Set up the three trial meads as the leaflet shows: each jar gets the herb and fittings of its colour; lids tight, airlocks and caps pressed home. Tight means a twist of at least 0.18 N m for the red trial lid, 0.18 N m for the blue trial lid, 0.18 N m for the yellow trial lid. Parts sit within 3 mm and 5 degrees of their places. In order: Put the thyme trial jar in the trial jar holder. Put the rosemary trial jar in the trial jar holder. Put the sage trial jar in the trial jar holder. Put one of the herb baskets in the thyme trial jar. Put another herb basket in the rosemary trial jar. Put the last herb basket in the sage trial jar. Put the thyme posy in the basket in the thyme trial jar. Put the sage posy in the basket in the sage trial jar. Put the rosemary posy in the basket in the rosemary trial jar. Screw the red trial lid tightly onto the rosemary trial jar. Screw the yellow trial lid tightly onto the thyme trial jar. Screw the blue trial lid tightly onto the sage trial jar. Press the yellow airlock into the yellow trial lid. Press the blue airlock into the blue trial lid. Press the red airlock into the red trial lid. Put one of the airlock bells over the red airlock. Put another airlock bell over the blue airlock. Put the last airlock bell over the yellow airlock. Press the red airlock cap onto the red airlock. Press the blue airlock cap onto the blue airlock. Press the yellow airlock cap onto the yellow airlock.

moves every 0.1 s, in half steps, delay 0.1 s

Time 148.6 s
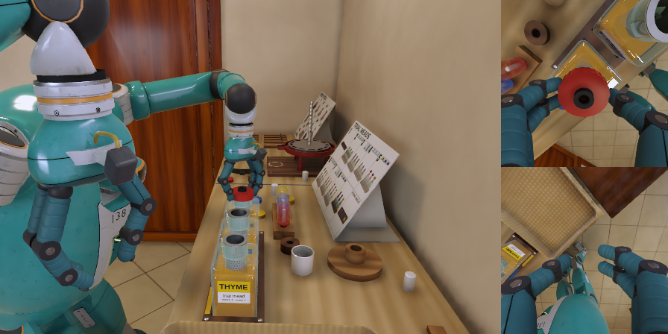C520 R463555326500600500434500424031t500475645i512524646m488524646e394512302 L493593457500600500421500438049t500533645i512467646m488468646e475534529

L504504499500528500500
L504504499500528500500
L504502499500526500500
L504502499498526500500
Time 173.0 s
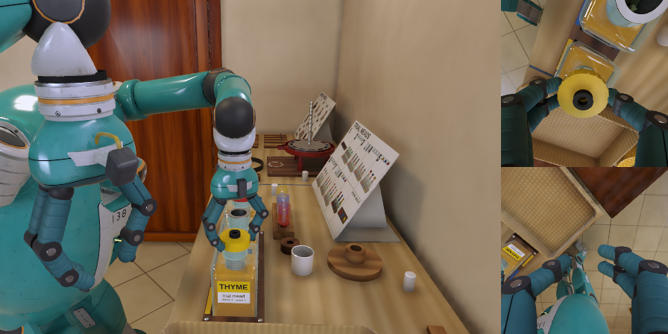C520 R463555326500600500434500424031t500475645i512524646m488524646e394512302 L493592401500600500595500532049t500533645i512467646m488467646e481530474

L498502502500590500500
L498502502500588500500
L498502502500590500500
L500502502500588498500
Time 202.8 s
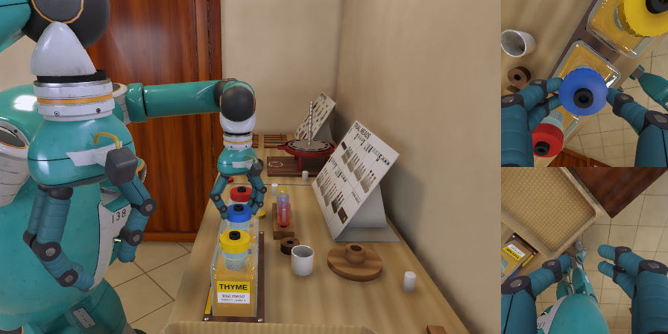C520 R463555326500600500434500424031t500475645i512524646m488524646e394512302 L493591428500600500412500453049t500533645i512467646m488467646e483539502

L501504504502528500500
L501504504502528500500
L502504502500528500500
L502504502500526500500
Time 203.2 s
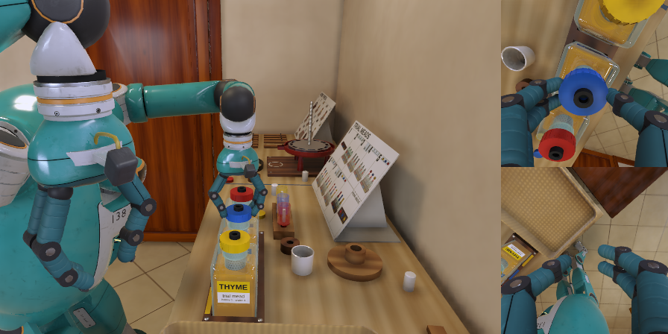C520 R463555326500600500434500424031t500475645i512524646m488524646e394512302 L493591428500600500405500470049t500533645i512467646m488467646e484539502

L501506504500526500500
L501504504500528500500
L501504504502528500500
L502506502502526500500
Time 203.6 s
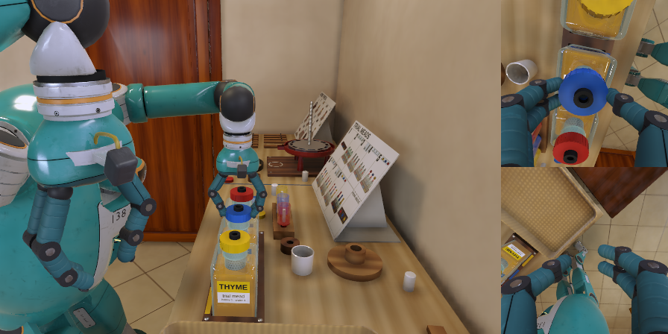C520 R463555326500600500434500424031t500475645i512524646m488524646e394512302 L493591428500600500400500491049t500533645i512467646m488467646e484539502

L502506502500526500500
L501504504500528500500
L501504504500528500500
L502504502502528500500
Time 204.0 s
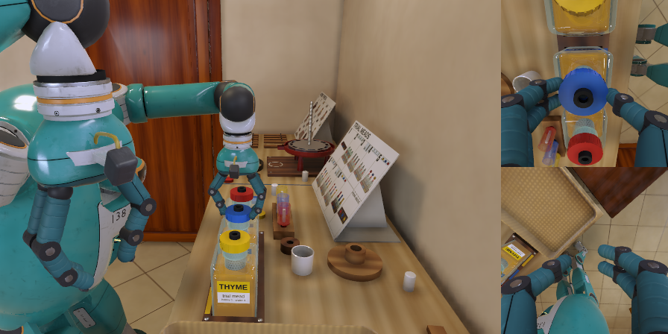C520 R463555326500600500434500424031t500475645i512524646m488524646e394512302 L493591428500600500401500515049t500533645i512467646m488467646e484540502

L502504502502526500500
L502504502500526500500
L502504502500528500500
L502504502500528500500
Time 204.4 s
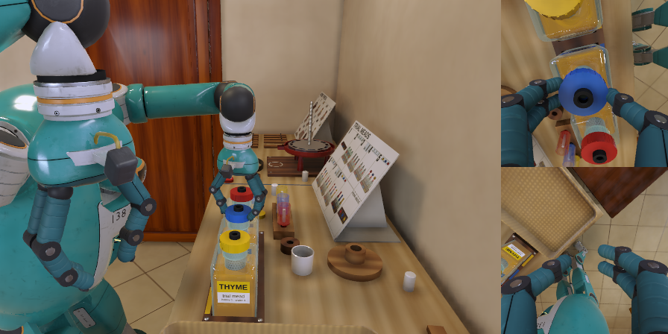C520 R463555326500600500434500424031t500475645i512524646m488524646e394512302 L493591428500600500406500535049t500533645i512467646m488467646e484540502

L502504502500526500500
L502504502500526500500
L502504502502528498500
L502504502502528498500
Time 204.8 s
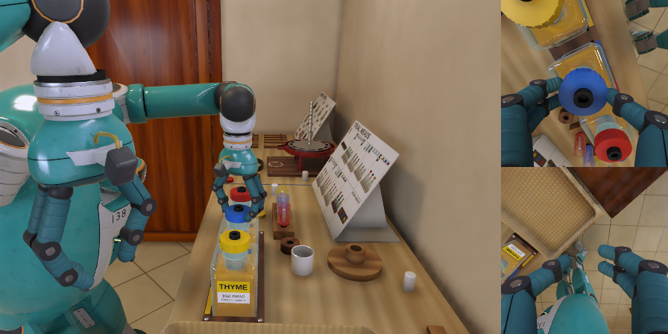C520 R463555326500600500434500424031t500475645i512524646m488524646e394512302 L493591429500600500414500551049t500533645i512467646m488467646e484541502

L502506502500526500500
L502506502500526500500
L502504502500528500500
L502504502500528500500
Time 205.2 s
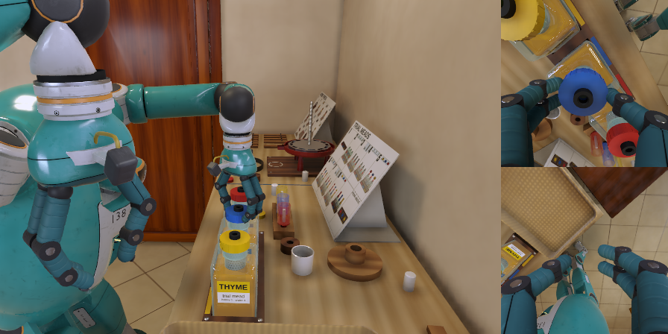C520 R463555326500600500434500424031t500475645i512524646m488524646e394512302 L493591429500600500428500570049t500533645i512467646m488467646e484541502

L502506502500528500500
L502504500500526500500
L502504500500526500500
L502506500500526500500
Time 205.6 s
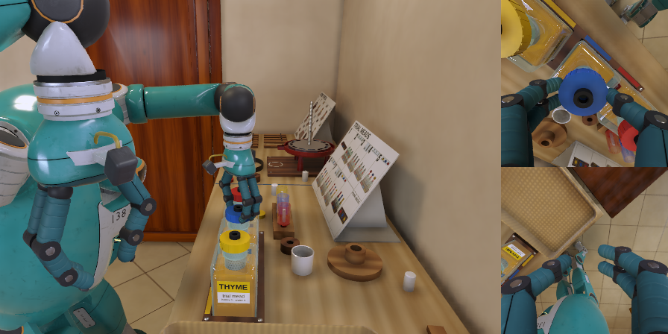C520 R463555326500600500434500424031t500475645i512524646m488524646e394512302 L493591429500600500444500583049t500533645i512467646m488467646e484541502

L502506500500528500500
L502504500500528500500
L502504500500528500500
L502506500500526500500
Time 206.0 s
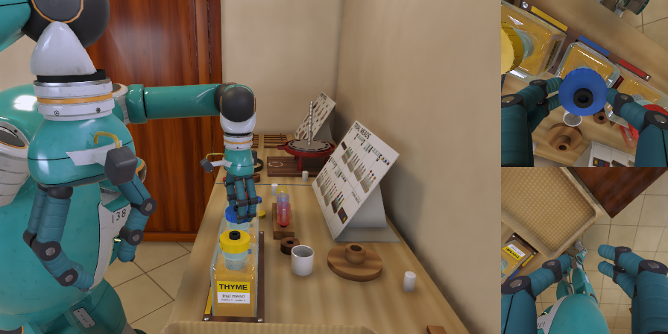C520 R463555326500600500434500424031t500475645i512524646m488524646e394512302 L493591429500600500460500592049t500533645i512467646m488467646e484541502

L502506500500516498500
hold
hold
L500500500500500500500
hold
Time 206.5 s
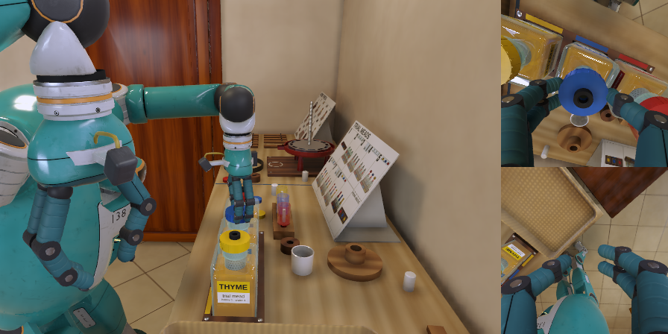C520 R463555326500600500434500424031t500475645i512524646m488524646e394512302 L493591429500600500470500595049t500533645i512467646m488467646e484541502

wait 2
Lt500476493i500519496m500519496
Lt500490498i500508499m500508499
Lt500501500i500499500m500499500
Lt500502500i500498500m500498500
Lt500503500i500497500m500497500
Lt500503500i500496500m500497500
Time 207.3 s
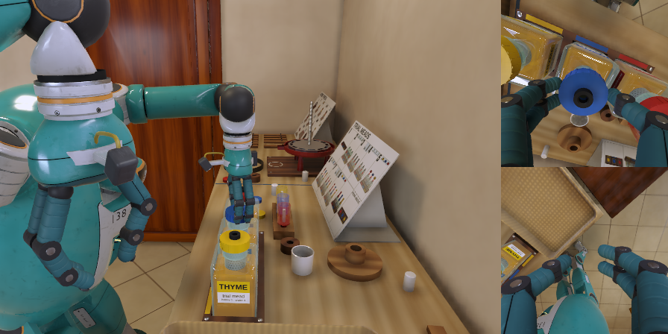C520 R463555326500600500434500424031t500475645i512524646m488524646e394512302 L493591429500600500470500595055t500536645i512464647m488464647e484541502

Lt500508500i500492500m500492500
Li500494500m500494500
hold
hold
L502500500500498500500
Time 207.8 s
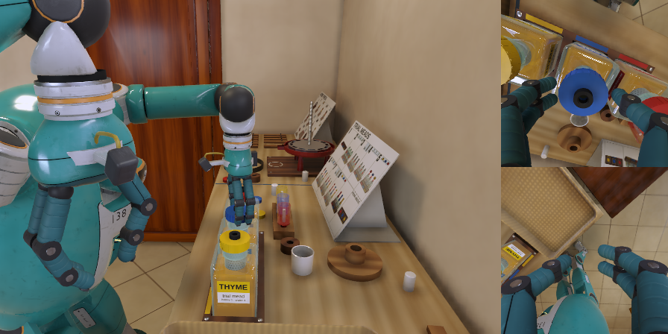C520 R463555326500600500434500424031t500475645i512524646m488524646e394512302 L493591429500600500470500595068t500543645i512458647m488458647e484541502

L502502500500468500500
L500504500500430500500
L500504500500412500500
L500502500500408500500
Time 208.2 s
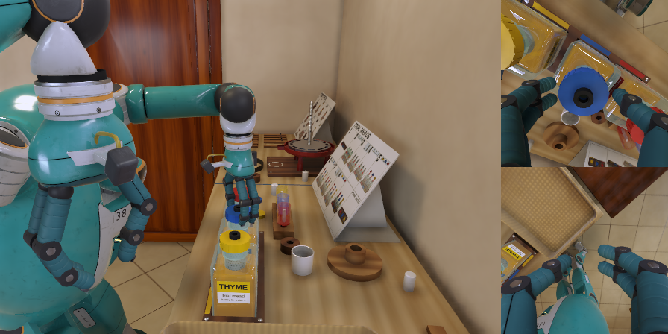C520 R463555326500600500434500424031t500475645i512524646m488524646e394512302 L493592429500600500447500585068t500543645i512458647m488458647e484541502

L500500500500408500500
L500500500500408500500
L500500500500408500500
L500500500500406500500
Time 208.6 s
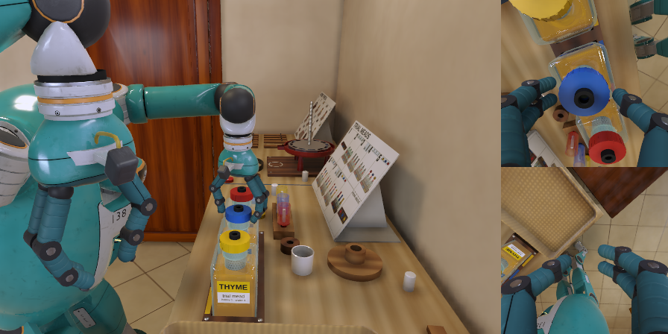C520 R463555326500600500434500424031t500475645i512524646m488524646e394512302 L493592429500600500403500523068t500543645i512458647m488458647e484541502

L500500500500406500500
L500500500500410500500
L500500500500440500500
L500500500500476500500
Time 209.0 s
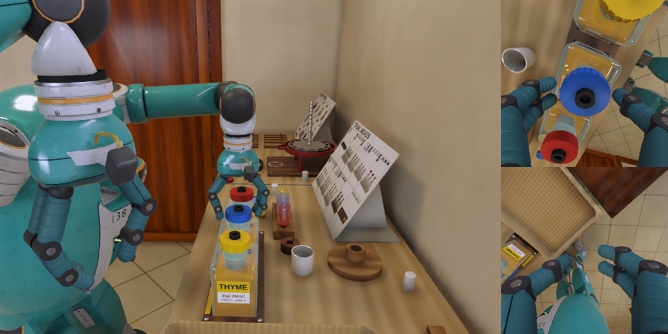C520 R463555326500600500434500424031t500475645i512524646m488524646e394512302 L493592429500600501409500458068t500543645i512458647m488458647e484540502

hold
hold
Lt500493501i500507500m500507500
Lt500488501i500512500m500512500
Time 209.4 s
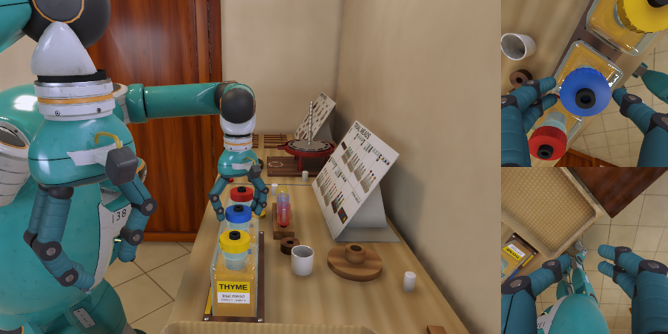C520 R463555326500600500434500424031t500475645i512524646m488524646e394512302 L493592429500600501412501453067t500542645i512459647m488459647e484540502

Lt500488500i500512500m500512500
Lt500494499i500504499m500504499
Lt500484496i500510498m500509498
L500502500t500472491i500519495m500518495
L500504500t500467488i500524494m500523494
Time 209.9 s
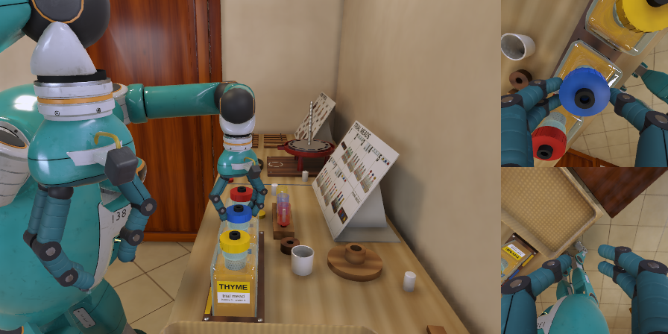C520 R463555326500600500434500424031t500475645i512524646m488524646e394512302 L493592429500600501412500453051t500535645i512467646m488467646e484540502

L502504500t500465487i500527492m500526492
L502506502t500466488m500526493
Lt500467488i500527493m500525493
L502506500i500526493
hold
L502504500500504502500t500468489m500524494
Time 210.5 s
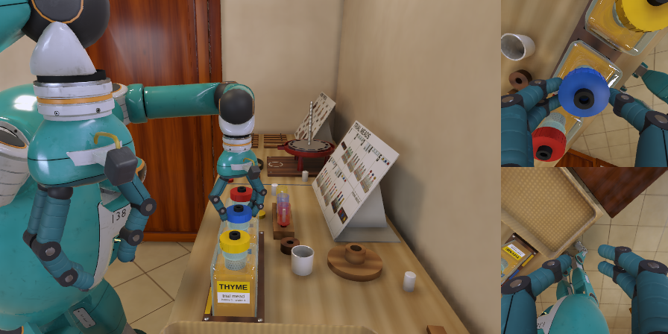C520 R463555326500600500434500424031t500475645i512524646m488524646e394512302 L493592429501600500412501453049t500534645i512467646m488468646e484540502

L502504500500514502500
L502506500500524500500
L502504500500528500500
L502504500500528500500
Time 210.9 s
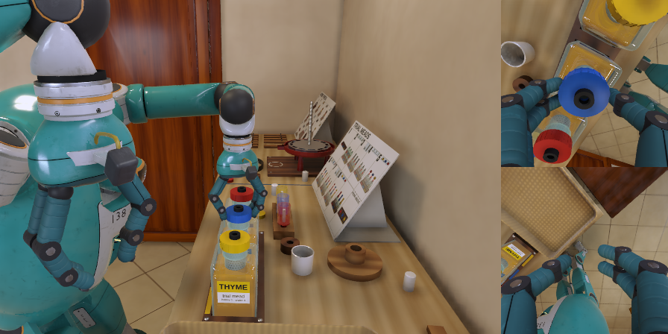C520 R463555326500600500435500424031t500475645i512524646m488524646e394512302 L493592429500600500406500467049t500534645i512467646m488468646e484541502

L502504500500528500500
L502506500500528502500
L502506500500530502500
L502504500500530500500
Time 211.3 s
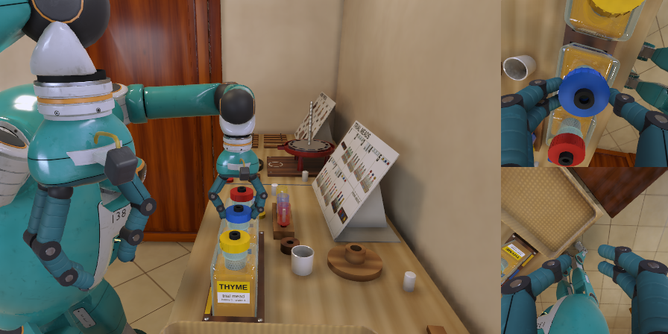C520 R463555326500600500434500424031t500475645i512524646m488524646e394512302 L493592429500600500401500485049t500534645i512467646m488468646e484541502

L502504500500528500500
L502506500500528500500
L502506500500528500500
L500504500500528502500
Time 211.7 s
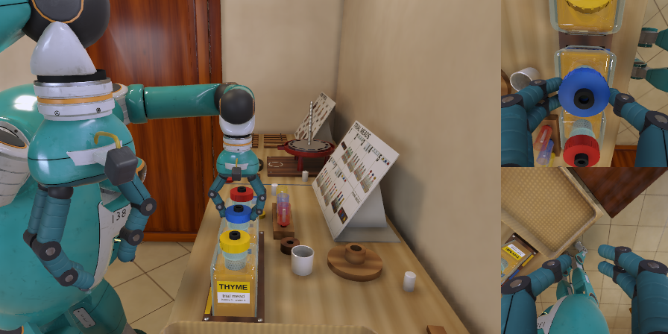C520 R463555326500600500434500424031t500475645i512524646m488524646e394512302 L493592429501600500400501506049t500534645i512467646m488468646e484541502

L500504500502528502500
L500506500502528500500
L500506500500530500500
L500506500500530500500
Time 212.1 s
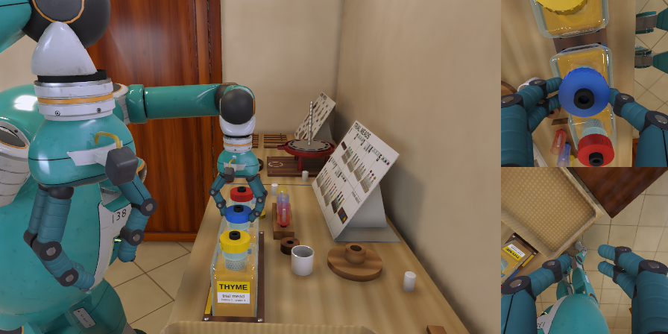C520 R463555326500600500434500424031t500475645i512524646m488524646e394512302 L493592429501600501403500526049t500534645i512467646m488468646e484541502

L500506500500528502500
L500506500500528502500
L500506500500528500500
L500506500500528500500
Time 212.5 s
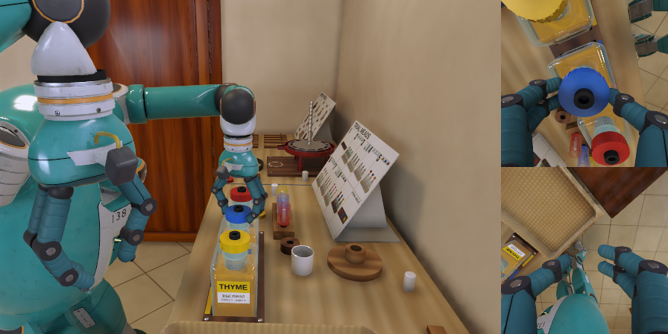C520 R463555326500600500434500424031t500475645i512524646m488524646e394512302 L493592429500600500411500546049t500534645i512467646m488468646e484542502

L500506500502528502500
L500506500502530502500
L500506500500530500500
L500506500500528500500
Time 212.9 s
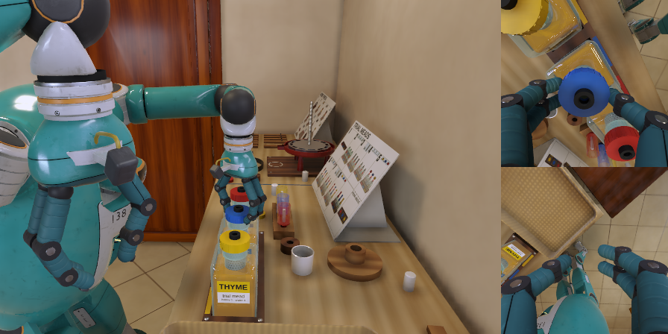C520 R463555326500600500434500424031t500475645i512524646m488524646e394512302 L493592429500600500423500563049t500534645i512467646m488468646e484542502

L500506500500528500500
L498506500502528500500
L498506500502528502500
L498506500500530502500
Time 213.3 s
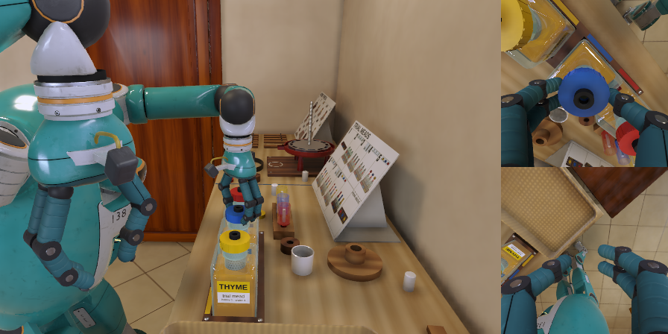C520 R463555326500600500434500424031t500475645i512524646m488524646e394512302 L493592429500600501439500579049t500534645i512467646m488468646e484542502

L498506500500530500500
L498506500500528500500
L498506500502528502500
L498506502502530502500
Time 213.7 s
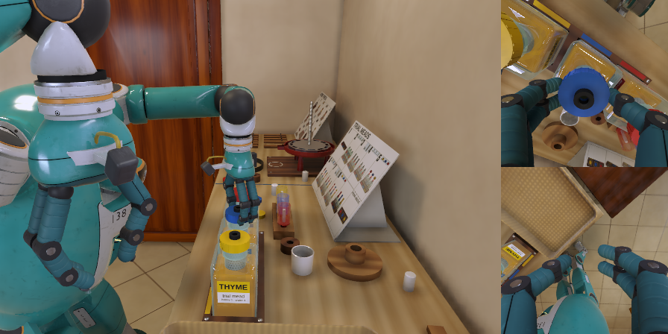C520 R463555326500600500434500424031t500475645i512524646m488524646e394512302 L493593429500600500457500590049t500534645i512467646m488468646e484542502

L498506502500530500500
L498506502500524500500
hold
L498506502502504502500
